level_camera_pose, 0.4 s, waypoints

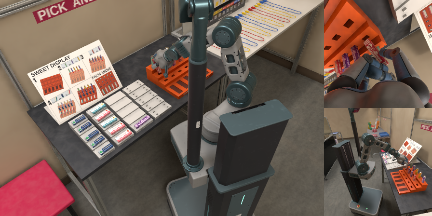R -80 885 1227, -42 69 59, -58 -70 40, 0, tips 0 23 127, 17 0 160, 0 -18 94, -18 0 160. Base. Camera 1875, -4 71 70, 100 6 0
R480721557458569559442430540000t500500500i500500500m500500500r500500500 B500500500

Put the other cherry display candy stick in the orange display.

R480724557457568560442429539000t500505494i483500491m500495500r517500492
